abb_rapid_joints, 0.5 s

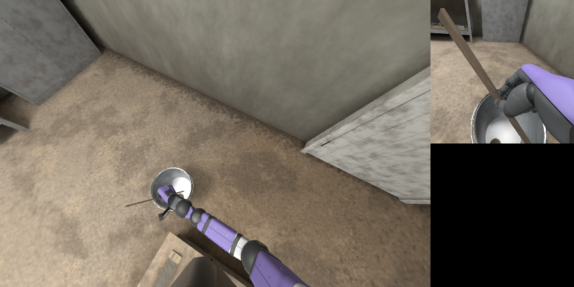R joints -14 -4 81 -1 -26 43, 473 154 229, 23 49 -84, 95 -32 7, 0, tips 15 39 122, 21 55 121, 6 52 121, -8 29 64, -17 31 57. Torso joints 23. Base. Camera 237 -42 1080, 24 -27 -93, -74 -67 0
MoveAbsJ [-13.7,-3.8,81.2,-1.0,-26.4,43.0], vmax, fine, tool0;
g_MoveTo 0.0;
Set_thumb [15.2,39.0,122.2];
Set_index [20.8,55.2,121.1];
Set_middle [5.8,52.4,121.4];
Set_ring [-7.7,28.6,63.9];
Set_little [-17.2,31.1,56.5];
Set_torso [23.2];
Set_base [0.0,0.0,0.0];

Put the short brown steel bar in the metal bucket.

MoveAbsJ [-11.5,3.7,56.1,-5.6,-7.9,45.6], vmax, fine, tool0;
Set_thumb [18.3,73.0,102.2];
Set_index [20.0,40.4,115.1];
Set_middle [4.7,33.4,109.7];
Set_ring [-7.8,28.6,62.7];
Set_little [-16.6,31.2,57.1];
Set_base [-0.1,0.2,0.0];
